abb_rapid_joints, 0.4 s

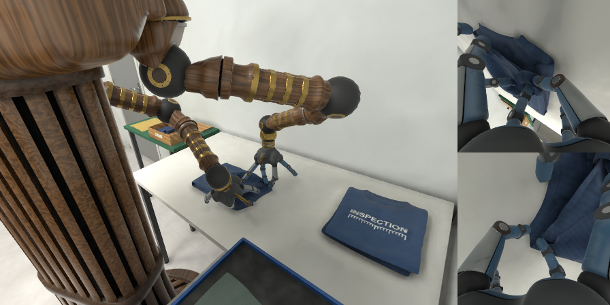R joints 74 79 -123 110 72 -73 6, 472 -432 44, -18 -3 -98, 79 60 -16, 25, tips 0 -23 179, 146 0 157, 0 22 179, -146 0 157. L joints -33 64 -110 92 39 -103 156, 326 -293 53, 61 8 -79, -73 -34 -60, 0, tips 0 10 178, 116 0 177, -1 -9 180, -115 0 177. Torso joints 446. Base. Camera -422 -579 694, 83 31 -47, 31 -95 -8
T_ROB_R: MoveAbsJ [74.0,79.4,-122.7,110.4,72.4,-73.1,6.2], vmax, fine, tool0;
T_ROB_R: g_MoveTo 25.0;
T_ROB_R: Set_thumb [0.0,-22.5,178.6];
T_ROB_R: Set_index [146.0,0.0,157.4];
T_ROB_R: Set_middle [0.1,22.1,178.6];
T_ROB_R: Set_ring [-146.0,0.0,157.3];
T_ROB_L: MoveAbsJ [-32.8,64.4,-110.2,92.1,38.8,-103.2,156.1], vmax, fine, tool0;
T_ROB_L: g_MoveTo 0.1;
T_ROB_L: Set_thumb [0.0,10.4,178.2];
T_ROB_L: Set_index [115.7,0.0,177.2];
T_ROB_L: Set_middle [-0.7,-9.3,180.4];
T_ROB_L: Set_ring [-115.2,0.0,177.1];
Set_torso [446.2];
Set_base [0.0,0.0,0.0];

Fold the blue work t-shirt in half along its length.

T_ROB_R: MoveAbsJ [76.5,80.8,-120.9,112.9,73.6,-73.0,6.1], vmax, fine, tool0;
T_ROB_R: g_MoveTo 25.3;
T_ROB_R: Set_thumb [0.0,-22.7,178.7];
T_ROB_R: Set_index [146.2,0.0,157.0];
T_ROB_R: Set_middle [0.1,22.5,178.8];
T_ROB_R: Set_ring [-146.4,0.0,157.9];
T_ROB_L: g_MoveTo 0.0;
T_ROB_L: Set_thumb [0.0,-12.0,163.1];
T_ROB_L: Set_index [115.5,0.0,177.3];
T_ROB_L: Set_middle [-0.2,26.4,152.8];
T_ROB_L: Set_ring [-115.5,0.0,177.3];
